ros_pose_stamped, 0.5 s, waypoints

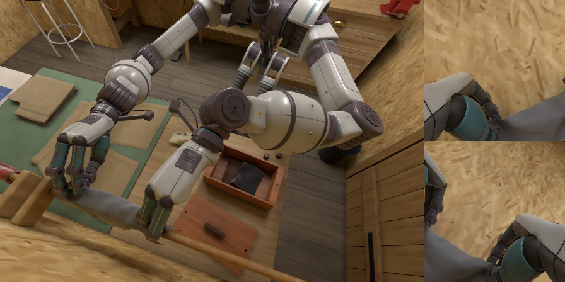R 1038 69 1271, 79 44 -42, 40 13 91, 0, tips 22 47 152, 30 67 154, 6 69 154. L 991 243 1276, 65 0 -76, -74 -24 -63, 2, tips 22 -50 152, 30 -70 154, 6 -75 155. Camera 974 356 1690, -40 -27 -88, -59 81 2
right_pose: {position: {x: 1.0380, y: 0.0689, z: 1.2714}, orientation: {x: 0.456, y: 0.708, z: 0.475, w: 0.255}}
right_gripper: {position: 0.0004}
right_thumb: {thumb_x: 0.0218, thumb_y: 0.0472, thumb_z: 0.1519}
right_index: {index_x: 0.0300, index_y: 0.0671, index_z: 0.1536}
right_middle: {middle_x: 0.0060, middle_y: 0.0688, middle_z: 0.1540}
left_pose: {position: {x: 0.9908, y: 0.2426, z: 1.2764}, orientation: {x: -0.738, y: 0.578, z: -0.274, w: 0.214}}
left_gripper: {position: 0.0019}
left_thumb: {thumb_x: 0.0220, thumb_y: -0.0499, thumb_z: 0.1518}
left_index: {index_x: 0.0300, index_y: -0.0698, index_z: 0.1539}
left_middle: {middle_x: 0.0056, middle_y: -0.0747, middle_z: 0.1546}

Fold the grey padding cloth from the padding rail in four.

right_pose: {position: {x: 1.0351, y: 0.0680, z: 1.2733}, orientation: {x: 0.456, y: 0.709, z: 0.475, w: 0.254}}
right_gripper: {position: 0.0001}
right_thumb: {thumb_x: 0.0220, thumb_y: 0.0494, thumb_z: 0.1513}
right_index: {index_x: 0.0298, index_y: 0.0654, index_z: 0.1533}
right_middle: {middle_x: 0.0063, middle_y: 0.0679, middle_z: 0.1539}
left_pose: {position: {x: 0.9890, y: 0.2421, z: 1.2789}, orientation: {x: -0.739, y: 0.577, z: -0.273, w: 0.213}}
left_gripper: {position: 0.0005}
left_thumb: {thumb_x: 0.0215, thumb_y: -0.0510, thumb_z: 0.1513}
left_index: {index_x: 0.0298, index_y: -0.0683, index_z: 0.1528}
left_middle: {middle_x: 0.0057, middle_y: -0.0727, middle_z: 0.1535}
